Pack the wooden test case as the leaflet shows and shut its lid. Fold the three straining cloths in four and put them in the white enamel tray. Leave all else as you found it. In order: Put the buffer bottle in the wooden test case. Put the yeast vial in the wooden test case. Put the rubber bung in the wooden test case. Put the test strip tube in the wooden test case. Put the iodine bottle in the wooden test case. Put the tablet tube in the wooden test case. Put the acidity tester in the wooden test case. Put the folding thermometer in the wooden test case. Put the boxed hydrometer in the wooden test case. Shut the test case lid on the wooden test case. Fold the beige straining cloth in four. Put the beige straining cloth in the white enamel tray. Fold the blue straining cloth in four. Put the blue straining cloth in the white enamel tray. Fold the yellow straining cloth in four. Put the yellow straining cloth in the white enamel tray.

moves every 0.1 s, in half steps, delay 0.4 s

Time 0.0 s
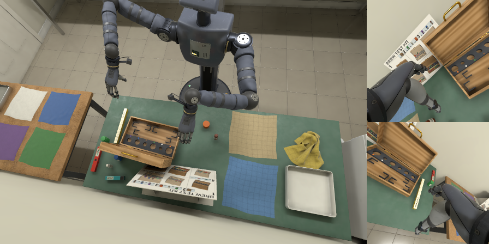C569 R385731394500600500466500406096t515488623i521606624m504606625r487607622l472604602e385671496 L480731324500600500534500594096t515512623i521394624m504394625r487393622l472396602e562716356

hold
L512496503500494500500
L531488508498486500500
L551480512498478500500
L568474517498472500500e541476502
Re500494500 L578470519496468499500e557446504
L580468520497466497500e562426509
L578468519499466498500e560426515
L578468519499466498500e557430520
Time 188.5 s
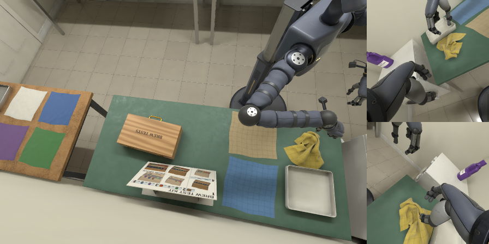C569 R654743321500600500599500489042t515519624i523575625m506575626r490540566l479539560e550693329 L699742364500600501511499599041t515481624i524425626m507425625r490460566l479461559e771694430

B500500422
B500500425
B500500428
B500500432
B500500436
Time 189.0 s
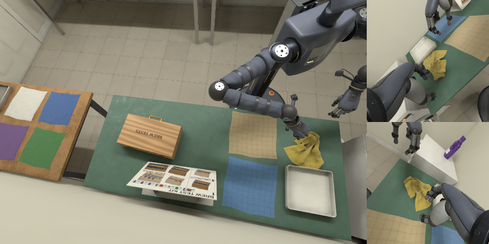C569 R616743322500600500591500459042t515519624i523575625m506575626r490540566l479539560e521693362 L673742349500600500542499591041t515481624i524425626m507425625r490460566l479461559e762694390

B500500441
B500500445
B500500450
B500500456
B500500462
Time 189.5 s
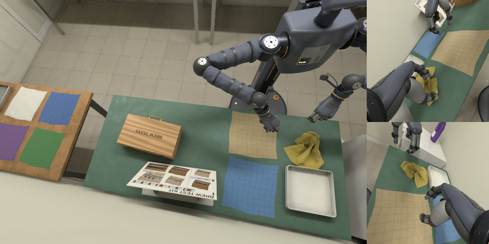C569 R586742333500600500577500436042t515519624i523575625m506575626r490540566l479539560e505693397 L647742343500600500565499576041t515481624i524425626m507425625r490460566l479461559e745694358

B500500467
B500500473
R502500499 L502500500 B500500480
B500500487
L502500499 B500500493
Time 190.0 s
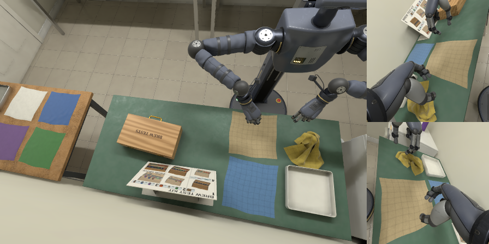C569 R567742345500600500563500423042t515519624i523575625m506575626r490540566l479539560e499693423 L630742344501600500578499563041t515481624i524425626m507425625r490460566l479461559e728694340

hold
hold
hold
R498514508t500502500m500499500 L496514507t500497500i500502500m500501500
R498532518t500509499i500497500m500496499r500500499l500500499 L493532513t501490498i499505499m500504499r500500499l500500499
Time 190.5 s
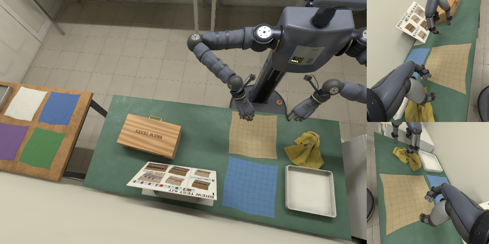C569 R561743350500600500558500418042t515519624i523575625m506575626r490540566l479539560e499693433 L623742345501600500582499557041t515481624i524425626m507425625r490460566l479461559e721694334

R496548526t500503500i500500501m500498500r499500500 L489548520t500496500i500502500m500501500r500499500l501500500
R494558532t501508499i500496500m500495499r500500499l500500498 L486558525500498500500t501491498i500505499m500505499r500500498l501500499
R494564533500502500500t500497500i500499500m500500501r500500501l501500500 L485564527t500504501i500499500m500500501r500500501l500500501
R494564533i500499500m500501500 L486564525
R494562533 L488564526500498502500e476548504
